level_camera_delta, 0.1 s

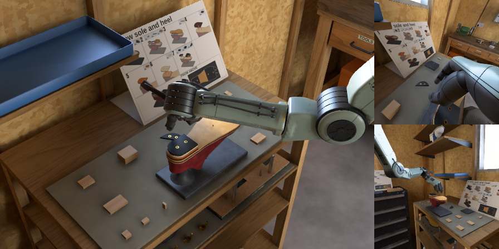R -25 828 966, -32 92 24, 59 -1 81, 17, tips 19 31 149, 20 81 150, 8 53 89, -13 49 80. Camera 1808, 0 66 75, 100 -1 0

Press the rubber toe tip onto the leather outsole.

R494521541498484497495t500504500i500496500m500500500r500500500
